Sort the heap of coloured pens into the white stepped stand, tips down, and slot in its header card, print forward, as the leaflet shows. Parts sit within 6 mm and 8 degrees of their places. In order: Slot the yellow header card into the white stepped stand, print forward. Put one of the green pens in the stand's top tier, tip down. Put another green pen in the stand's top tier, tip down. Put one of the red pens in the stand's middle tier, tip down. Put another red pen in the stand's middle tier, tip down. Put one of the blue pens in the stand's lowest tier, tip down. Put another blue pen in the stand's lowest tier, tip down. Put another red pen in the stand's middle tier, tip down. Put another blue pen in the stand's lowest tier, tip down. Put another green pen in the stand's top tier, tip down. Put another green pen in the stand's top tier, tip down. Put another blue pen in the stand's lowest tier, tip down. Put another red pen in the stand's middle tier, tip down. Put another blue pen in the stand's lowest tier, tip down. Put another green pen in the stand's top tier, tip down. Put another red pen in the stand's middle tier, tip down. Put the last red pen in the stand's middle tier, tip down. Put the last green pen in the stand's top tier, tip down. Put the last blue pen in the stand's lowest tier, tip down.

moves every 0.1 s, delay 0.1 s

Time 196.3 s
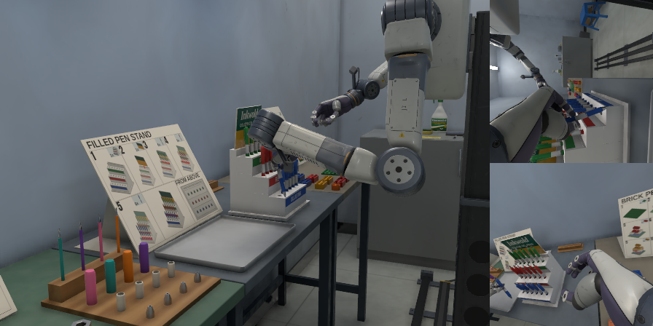C510 R566540667461557427415508552030t515524624i524569626m507569625r490540566l478539560e670465706 L523563582471563572412512454000t515464625i516441625m507457572r490460564l478461558e580553499

L505498522511507514500
L503502516507505509500
L502504510
L500503505501501502500
hold
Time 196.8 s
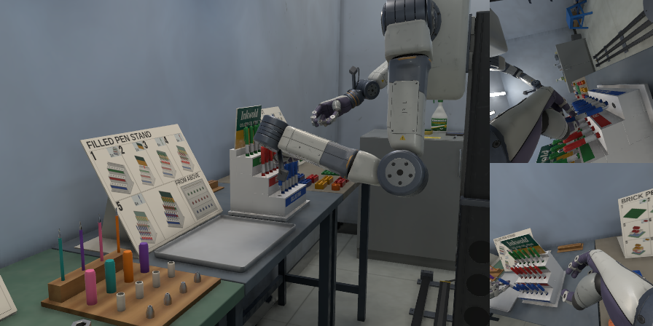C510 R566540667461557427415508552030t515524624i524569626m507569625r490540566l478539560e670465706 L525562591468546583407501464000t515464625i516441625m507457572r490460564l478461558e583554503

hold
L500500500
hold
L500502500499500500500
L500506499
L499511499498501500500
L499516499
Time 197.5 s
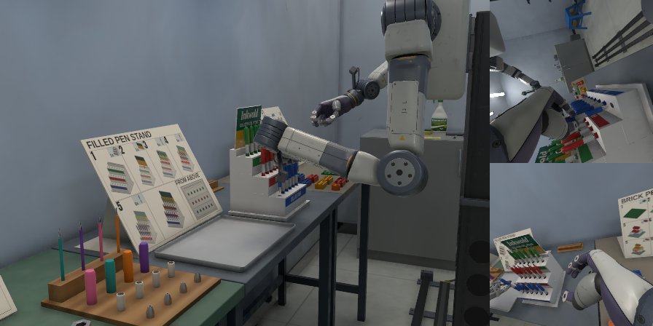C510 R566540667461557427415508552030t515524624i524569626m507569625r490540566l478539560e670465706 L524563591468547583407500464000t515464625i516441625m507457572r490460564l478461558e582554504

L499521501498500500500
L500526502497499499500
L500526502497500499500
L500522501i500502500e502501505
L499514500t500499500i500501500
